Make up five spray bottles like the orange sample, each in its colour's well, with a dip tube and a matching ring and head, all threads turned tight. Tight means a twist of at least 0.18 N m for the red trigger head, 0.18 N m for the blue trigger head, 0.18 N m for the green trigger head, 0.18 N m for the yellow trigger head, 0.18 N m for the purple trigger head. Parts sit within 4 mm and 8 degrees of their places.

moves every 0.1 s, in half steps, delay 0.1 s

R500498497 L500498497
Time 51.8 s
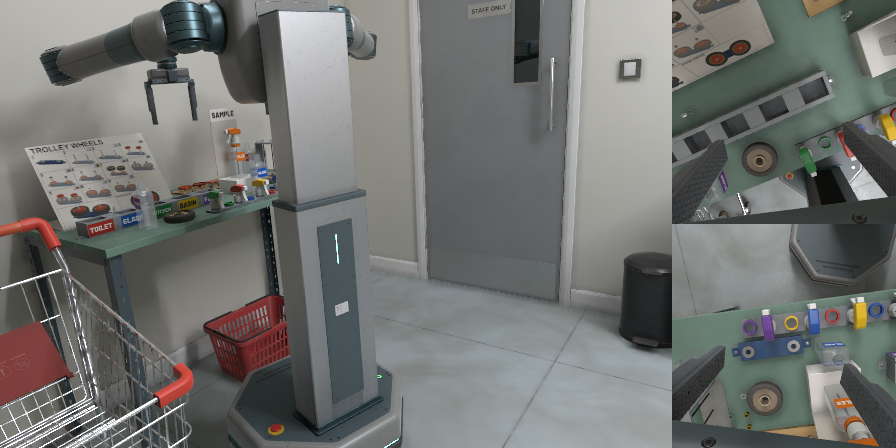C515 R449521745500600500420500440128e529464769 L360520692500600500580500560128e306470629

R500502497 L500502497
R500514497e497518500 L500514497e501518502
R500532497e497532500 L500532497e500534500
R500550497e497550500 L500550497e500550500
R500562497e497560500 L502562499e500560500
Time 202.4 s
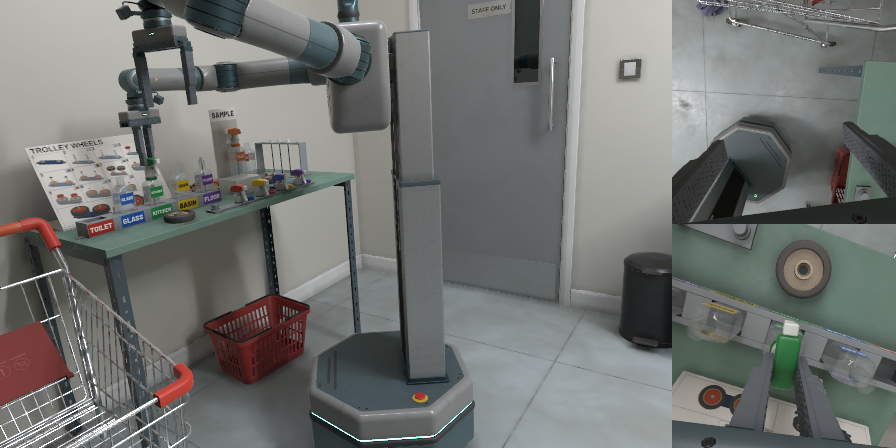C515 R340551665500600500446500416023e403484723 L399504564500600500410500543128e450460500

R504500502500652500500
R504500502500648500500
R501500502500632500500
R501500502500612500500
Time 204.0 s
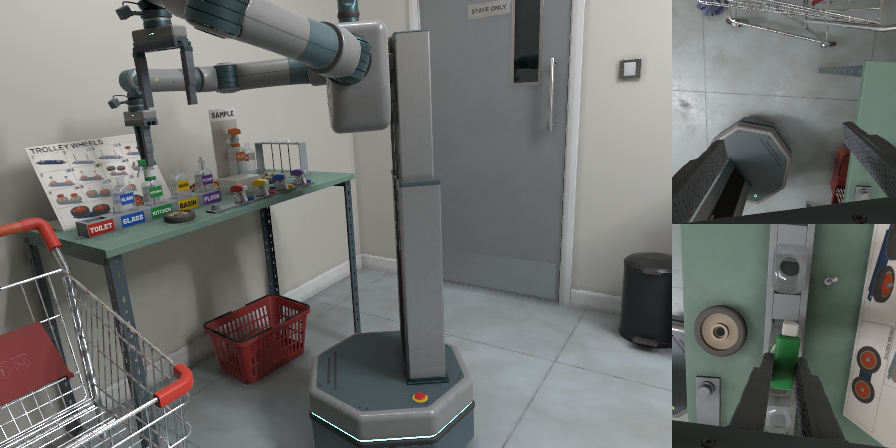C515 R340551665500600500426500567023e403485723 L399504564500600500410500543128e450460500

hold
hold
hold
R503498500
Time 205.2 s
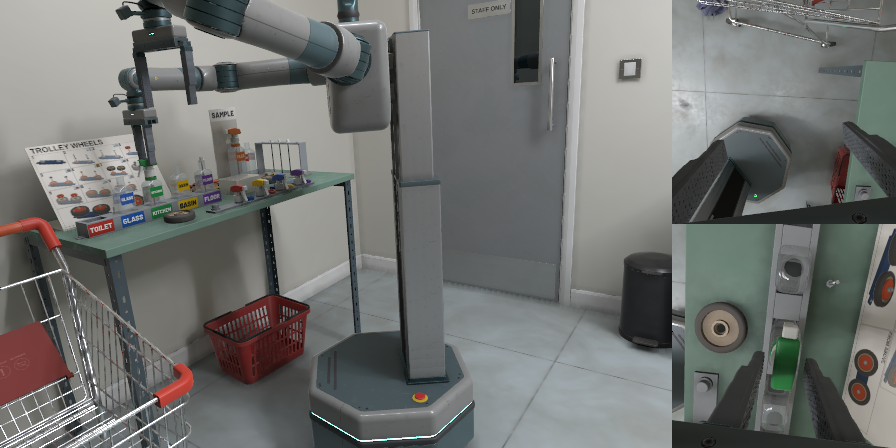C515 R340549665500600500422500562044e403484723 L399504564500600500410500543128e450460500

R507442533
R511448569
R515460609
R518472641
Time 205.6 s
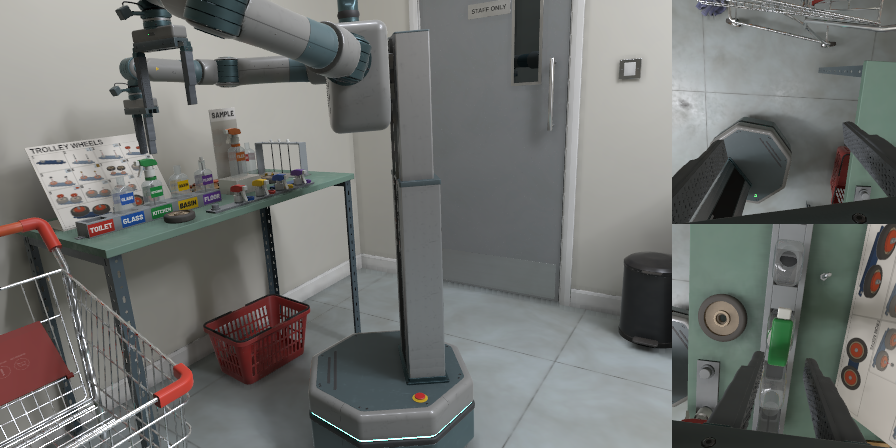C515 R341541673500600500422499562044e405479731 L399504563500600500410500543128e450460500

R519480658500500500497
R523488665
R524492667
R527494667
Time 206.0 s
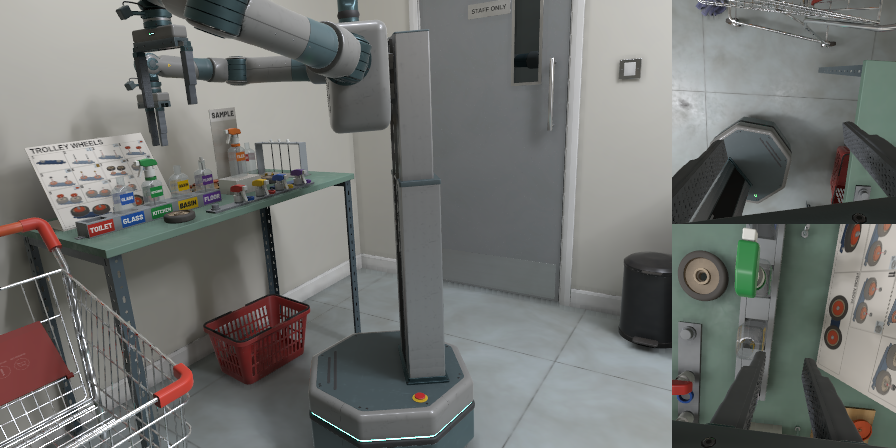C515 R344538695499600500422499562041e410479746 L399504564500600500410500543128e450460500

R528496669
R528498669
R531500669500500500497
R534502667
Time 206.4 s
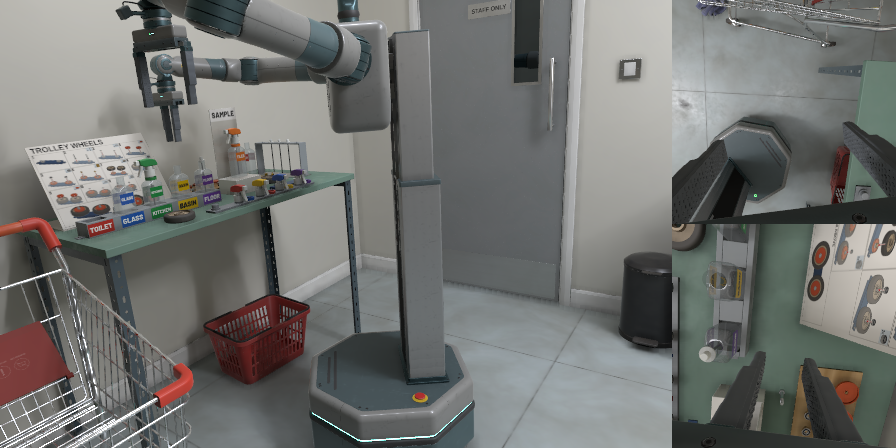C515 R348538725499600500422500562038e422479769 L399504564500600500410500543128e450460500

R539504666
R542504663
R544504663
R550504661
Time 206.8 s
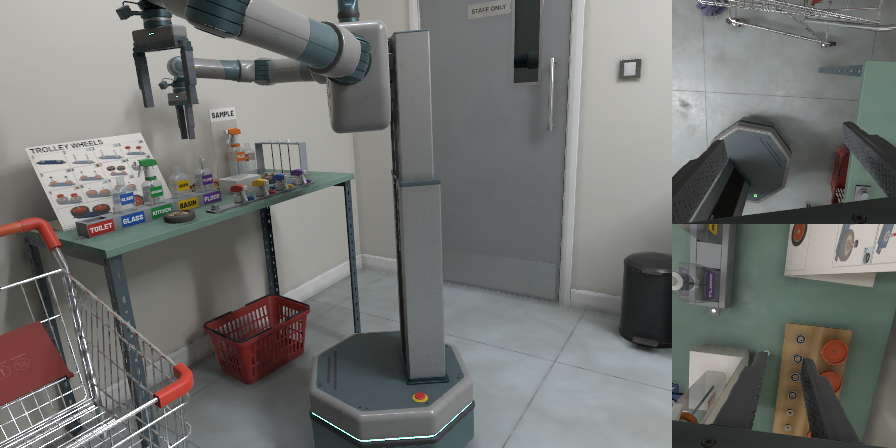C515 R353539749499600500422500562038e431480780 L399504564500600500410500543128e450460500

R556504661502500499497
R562506659502500499497
R568506657e578500557
R574506652e582500554
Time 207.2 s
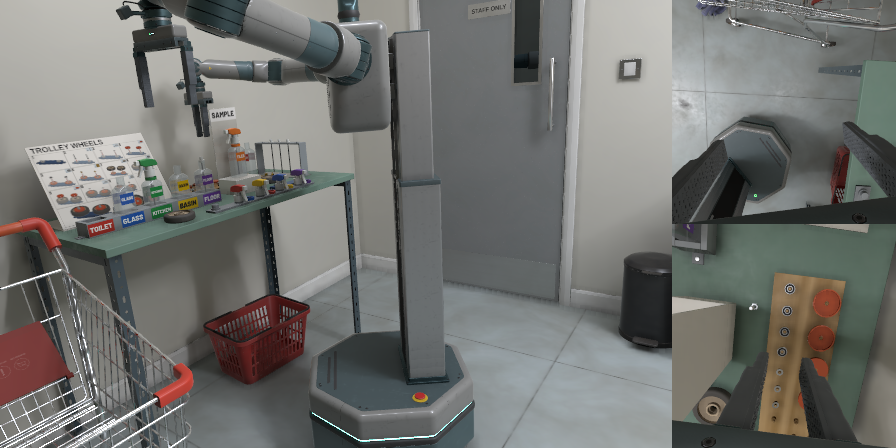C515 R363540778500600500422500562035e447481794 L399504564500600500410500543128e450460500

R581506648500500500500e582498552
R587508643
R595508640500500500497
R601508634500500500497
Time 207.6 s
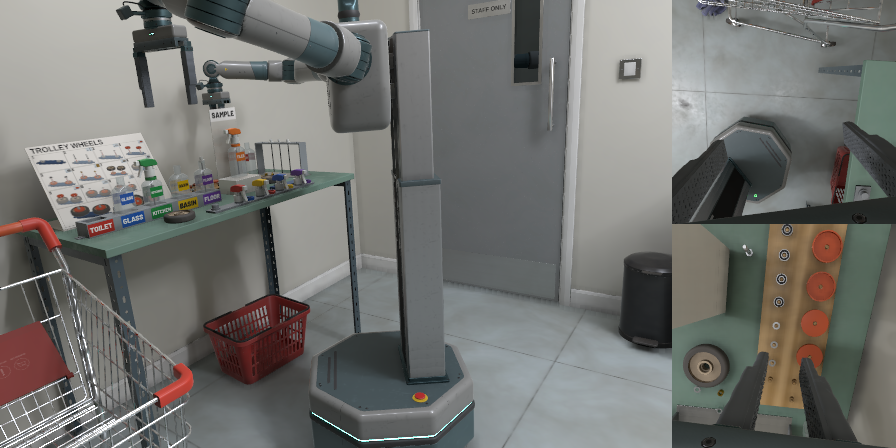C515 R376542801499600499422500562032e462481802 L399504564500600500410500543128e450460500

R609508631
R613510624
R621512618
R626512611
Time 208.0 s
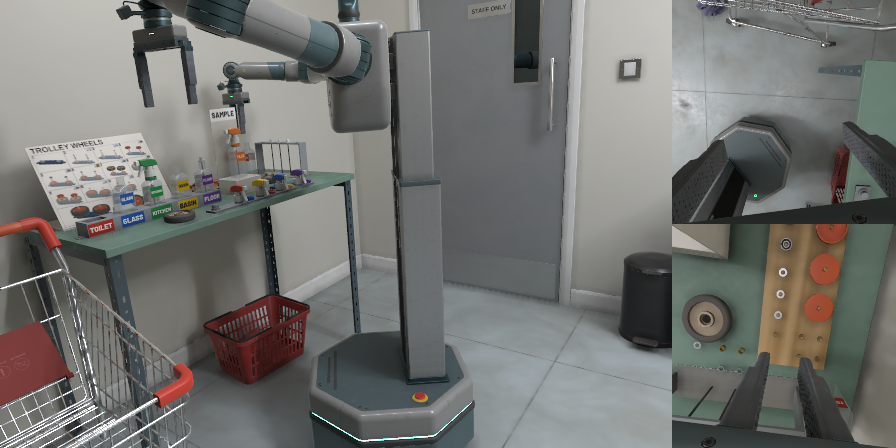C515 R394544822499600499421500562032e478482809 L399504564500600500410500543128e450460500

R627514600
R624518590
R606520571
R581522550
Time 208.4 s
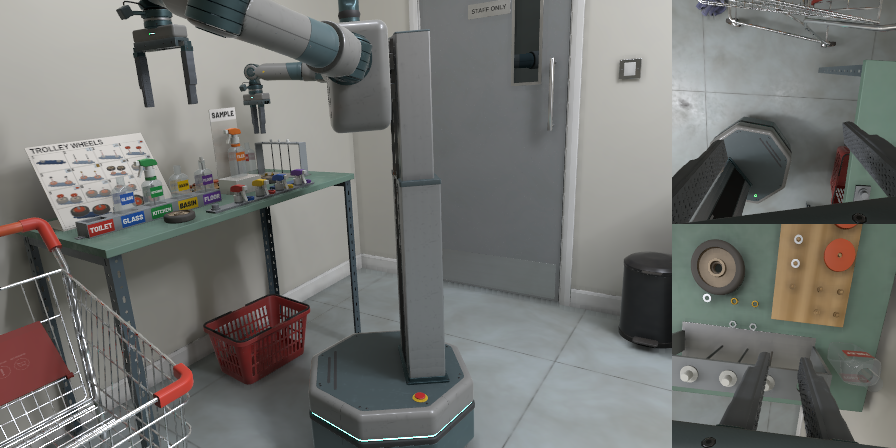C515 R411546836499600499421500562032e491483812 L399504564500600500410500543128e450460500

R550518529
hold
hold
hold
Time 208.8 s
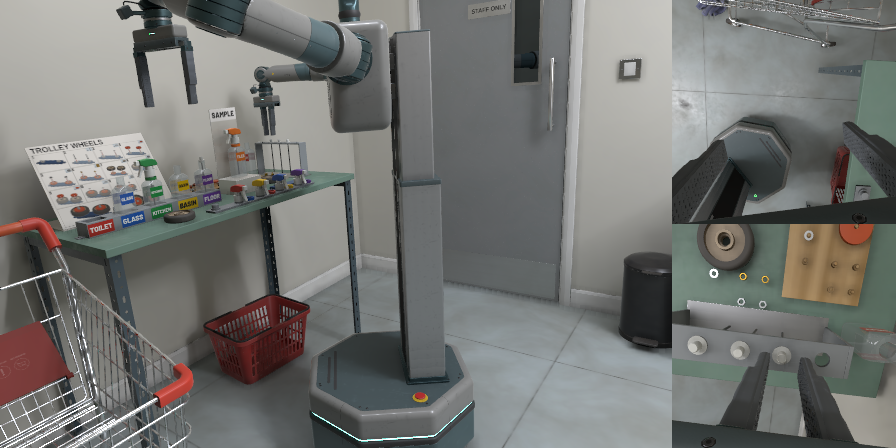C515 R419549841500600499421500562032e500483813 L399504564500600500410500543128e450460500

hold
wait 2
R502496496
R502496493
hold
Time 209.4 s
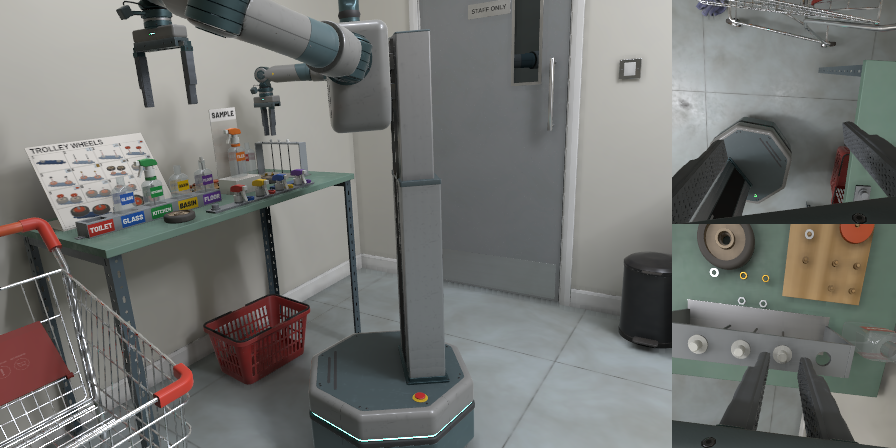C515 R419549841500600499422500562032e500483813 L399504564500600500410500543128e450460500

hold
hold
hold
R503506497
R503516497502500499493
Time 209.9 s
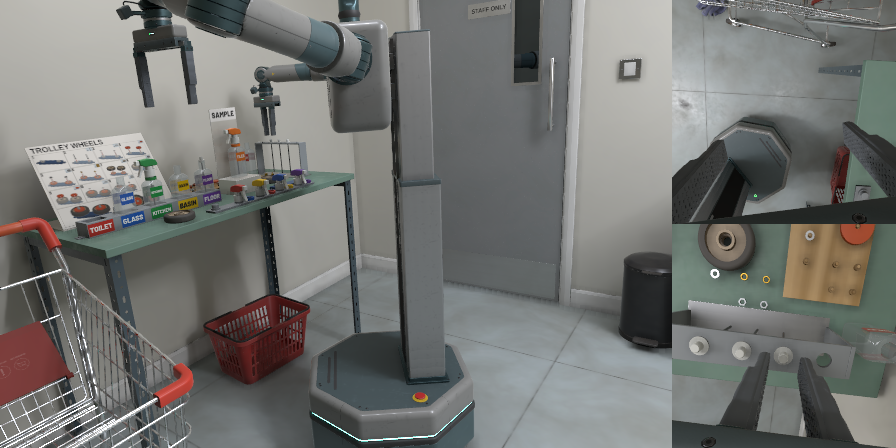C515 R419549841500600499422500562032e500483813 L399504564500600500410500543128e450460500

R503526497
R502530496
R502526496
R503520497
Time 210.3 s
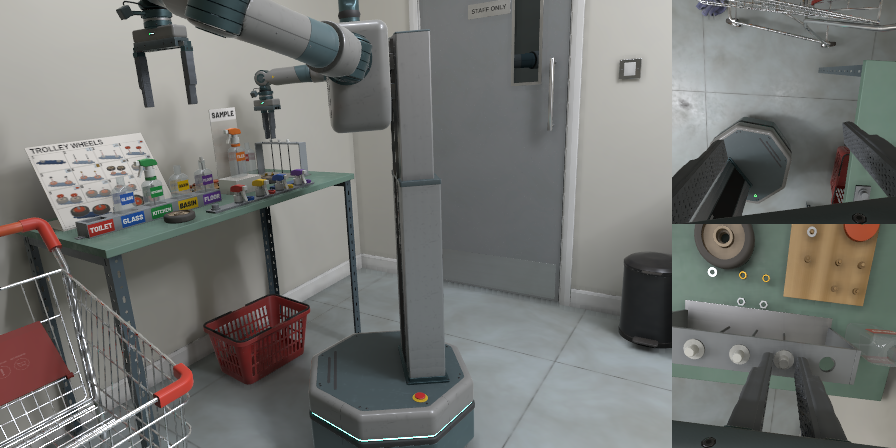C515 R419554840500600500422500562025e500483813 L399504564500600500410500543128e450460500

R503512497
R503504497500500500483
hold
hold
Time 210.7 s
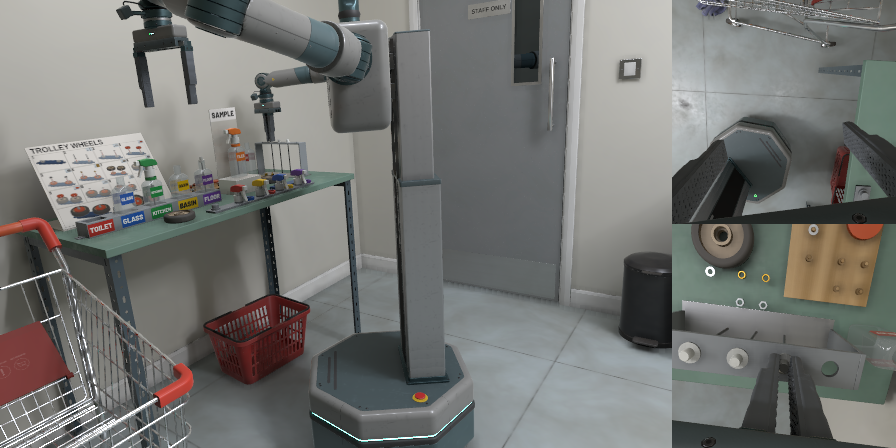C515 R419556840501600500422500562011e500483813 L399504564500600500410500543128e450460500

R502498499
R502498499501500502497
R502498499501500502497
R502496499501500502497
R502482499500500500497
R502462499500500500497
